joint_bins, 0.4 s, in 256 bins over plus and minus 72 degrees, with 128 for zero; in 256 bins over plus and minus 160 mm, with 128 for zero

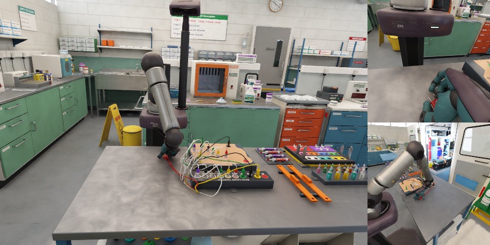R joints 4 55 19 95 -9 81 -121, 357 32 3, -28 -45 -85, -88 47 4, 11, tips 17 28 107, 17 66 108, 6 43 74, -10 40 66, -22 39 59. Torso joints 700. Base. Camera 1384 43 506, -95 9 -30, 7 100 5

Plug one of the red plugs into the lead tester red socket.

127 130 128 123 128 130 129 32 128 128 128 128 128 128 128 128 128 128 128 128 128 128 128 128 128 128 128
